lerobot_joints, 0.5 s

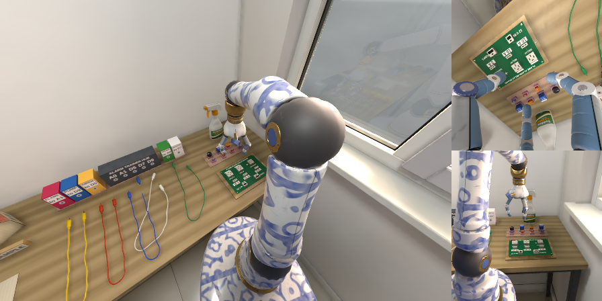R joints 18 9 15 104 -2 68 -48, 455 -31 1062, -1 0 -100, 70 71 -1, 76, tips 0 -48 147, 39 23 147, -39 23 147. Torso joints 514. Camera 17 129 1538, 66 -19 -73, -27 -96 0
{"j1.pos": 17.9, "j2.pos": 8.5, "j3.pos": 14.9, "j4.pos": 103.9, "j5.pos": -2.4, "j6.pos": 68.3, "j7.pos": -47.8, "grip.pos": 53, "thumb_x.pos": 0.0, "thumb_y.pos": -47.7, "thumb_z.pos": 146.7, "index_x.pos": 38.9, "index_y.pos": 22.6, "index_z.pos": 146.7, "middle_x.pos": -38.9, "middle_y.pos": 22.6, "middle_z.pos": 146.7, "t1.pos": 513.6}

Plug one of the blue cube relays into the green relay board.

{"j1.pos": 13.0, "j2.pos": 14.7, "j3.pos": 13.7, "j4.pos": 101.6, "j5.pos": -3.8, "j6.pos": 64.4, "j7.pos": -24.6, "grip.pos": 52, "thumb_x.pos": 0.0, "thumb_y.pos": -45.7, "thumb_z.pos": 146.7, "index_x.pos": 38.9, "index_y.pos": 23.1, "index_z.pos": 146.8, "middle_x.pos": -38.9, "middle_y.pos": 23.0, "middle_z.pos": 146.8, "t1.pos": 513.6}
